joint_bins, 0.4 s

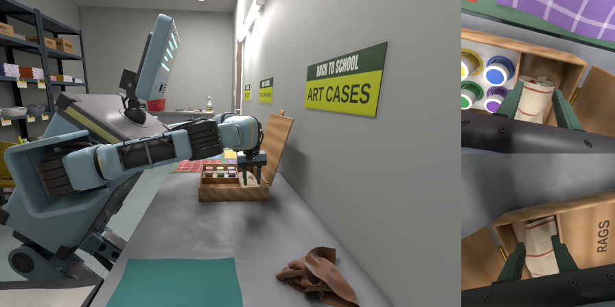R joints 139 -8 -100 62 106 -79 -27, 557 119 66, 6 11 -99, -99 -10 -7, 42. L joints 128 63 -83 101 94 -93 -45, 534 350 66, 7 -8 -99, 99 10 6, 47. Torso joints 277. Base. Camera 495 -791 398, -3 97 -23, 100 3 2

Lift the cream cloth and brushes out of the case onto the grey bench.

124 126 126 122 127 130 125 98 126 120 125 124 123 126 130 110 128 128 128 128
